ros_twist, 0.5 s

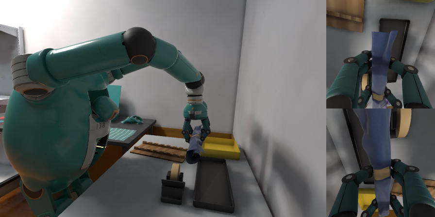R 517 5 166, 10 -1 -100, -99 8 -10, 13, tips 0 -15 145, 12 15 146, -12 15 146. L 523 114 168, 11 -1 -99, 99 -7 11, 9, tips 0 13 145, 12 -13 146, -12 -13 146. Base. Camera 502 -788 420, -15 98 -17, 99 16 5

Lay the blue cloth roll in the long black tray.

right_twist: {linear: {x: 0.092, y: 0.003, z: -0.043}, angular: {x: 0.00, y: -0.02, z: 0.05}}
right_gripper: {position: 0.000}
right_thumb: {thumb_x: 0.000, thumb_y: 0.002, thumb_z: 0.001}
right_index: {index_x: 0.000, index_y: 0.000, index_z: 0.000}
right_middle: {middle_x: 0.000, middle_y: 0.000, middle_z: 0.000}
left_twist: {linear: {x: 0.085, y: 0.006, z: -0.043}, angular: {x: 0.00, y: -0.03, z: 0.05}}
left_gripper: {position: 0.000}
left_thumb: {thumb_x: 0.000, thumb_y: 0.000, thumb_z: 0.000}
left_index: {index_x: 0.000, index_y: 0.000, index_z: 0.000}
left_middle: {middle_x: 0.000, middle_y: 0.000, middle_z: 0.000}
cmd_vel: {linear: {x: 0.000, y: 0.000}, angular: {z: 0.000}}
